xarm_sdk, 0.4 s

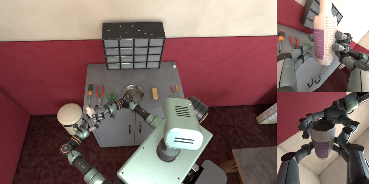R 531 -12 169, 34 93 16, -88 25 41, 39, tips 0 -28 145, 12 28 146, -12 29 146. L 518 -9 138, 16 -99 -2, -89 -16 43, 62, tips 0 40 145, 12 -39 146, -12 -39 146. Camera 35 195 1167, 33 -43 -84, -76 -65 3
right.set_servo_cartesian([531.1, -12.4, 169.4, 68.3, 63.8, 140.1])
right.set_gripper_position(266)
right.move_thumb(0.0, -27.8, 144.8)
right.move_index(11.5, 28.2, 146.3)
right.move_middle(-11.5, 29.3, 146.5)
left.set_servo_cartesian([517.5, -9.1, 138.4, 93.0, -64.3, 6.7])
left.set_gripper_position(417)
left.move_thumb(0.0, 40.3, 145.3)
left.move_index(11.5, -38.7, 146.4)
left.move_middle(-11.5, -38.7, 146.4)

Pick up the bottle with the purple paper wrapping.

right.set_servo_cartesian([531.0, -12.5, 169.5, 68.6, 63.9, 140.5])
right.set_gripper_position(165)
right.move_thumb(0.0, 2.6, 131.9)
right.move_index(11.5, 2.4, 137.5)
right.move_middle(-11.5, 2.4, 137.5)
left.set_servo_cartesian([517.3, -8.5, 138.9, 93.0, -64.3, 6.7])
left.set_gripper_position(344)
left.move_thumb(0.0, 35.3, 145.3)
left.move_index(11.5, -33.7, 146.4)
left.move_middle(-11.5, -33.7, 146.4)
